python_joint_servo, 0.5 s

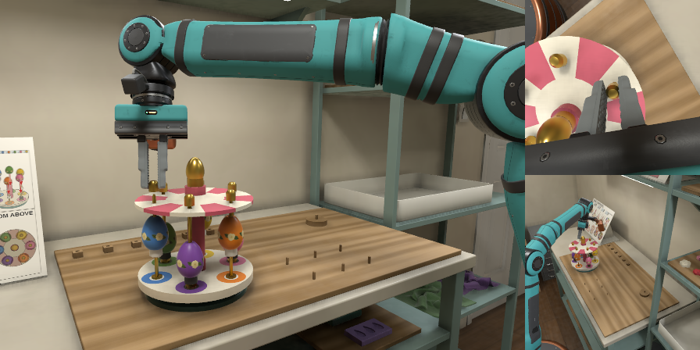R joints -59 13 74 14 101 63, 374 619 211, -27 1 -96, 4 100 0, 15. Base. Camera -261 583 318, 96 -22 -16, -22 -98 1
arm.servo_j([-1.026, 0.220, 1.288, 0.243, 1.761, 1.093])
arm.gripper.move(0.015)
base.move(0.000, 0.000, 0.000)

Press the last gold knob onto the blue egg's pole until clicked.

arm.servo_j([-1.026, 0.217, 1.313, 0.242, 1.741, 1.087])
arm.gripper.move(0.000)
